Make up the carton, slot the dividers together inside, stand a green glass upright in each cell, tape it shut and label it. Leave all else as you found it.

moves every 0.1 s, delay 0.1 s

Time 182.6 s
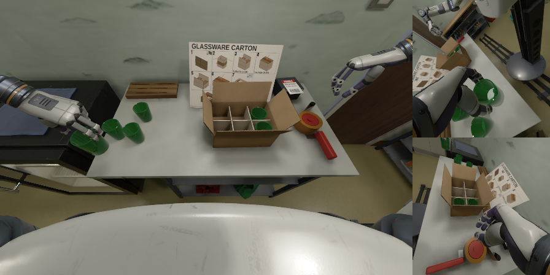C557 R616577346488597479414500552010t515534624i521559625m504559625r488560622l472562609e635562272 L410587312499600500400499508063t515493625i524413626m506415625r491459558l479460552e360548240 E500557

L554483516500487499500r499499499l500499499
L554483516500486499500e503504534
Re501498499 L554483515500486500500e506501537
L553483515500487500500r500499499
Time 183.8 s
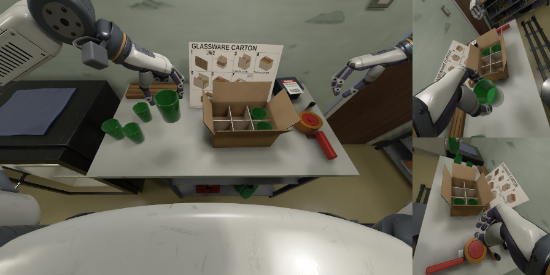C557 R616577346488597479414500552010t515534624i521559625m504559625r488560622l472562609e635561272 L475567330499600499411499454063t515493625i524413626m506415625r490458556l478459551e378546292 E500557

L556496508500490499500e544482538
L557498506500491499500
L558500506500491500500
L558501506500492500500
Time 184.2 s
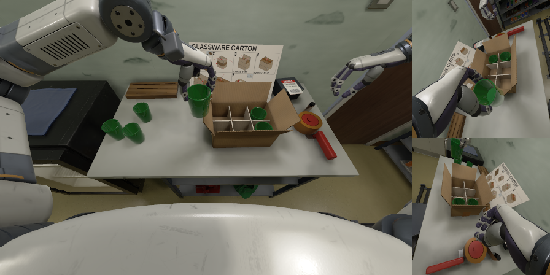C557 R616577346488597479414500552010t515534624i521559625m504559625r488560622l472562609e635561272 L498566333500600499419500442063t515493625i524413626m506415625r490458556l478459551e396540309 E500557

L557501506501492500500
L557500505501492499500
L557501505501492499500e557486515
L553504505500492500500e553490511
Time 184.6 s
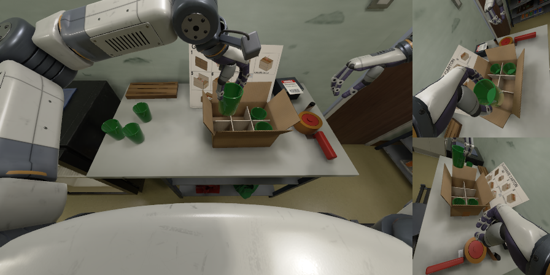C557 R616577346488597479414500552010t515534624i521559625m504559625r488560622l472562609e635561272 L522566336500600500426500433063t515493625i524413626m506415625r490458556l478459551e419535319 E500557

L547511505500493500500e548497508
L533524503500495500500e533509506
L519538502501497499500e517519505
Re499503501 L507550501e505525504
